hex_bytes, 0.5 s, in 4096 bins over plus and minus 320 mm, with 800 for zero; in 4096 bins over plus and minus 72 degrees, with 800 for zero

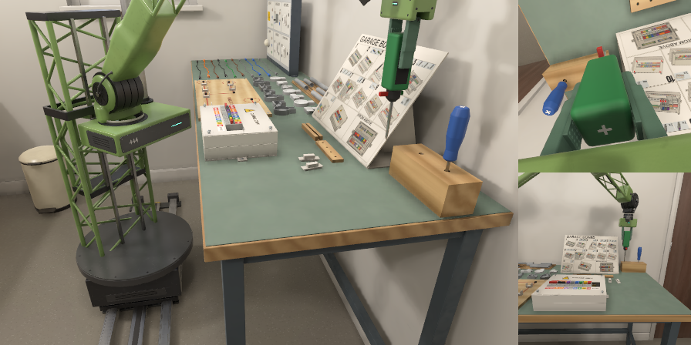R 278 128 739, 1 100 1, -19 0 98, 41. Base. Camera 377, 0 45 90, 100 0 0

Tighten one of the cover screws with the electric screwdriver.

AC3A267CD80880B800AF8800800800
